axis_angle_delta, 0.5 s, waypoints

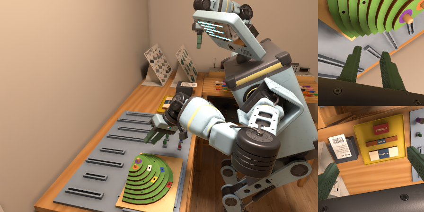R 352 -251 395, 0 0 -100, 0 100 0, 110. L 490 360 129, 60 10 -79, 57 64 52, 31. Base. Camera 288 1016 635, 21 -86 -46, -97 -23 -2

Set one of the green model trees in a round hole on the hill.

right position: 0.0 0.0 0.0
left position: -2.4 -9.0 -2.5; rotation: -0.33 0.68 0.65 34.1
base: 0.0 0.0 0.0
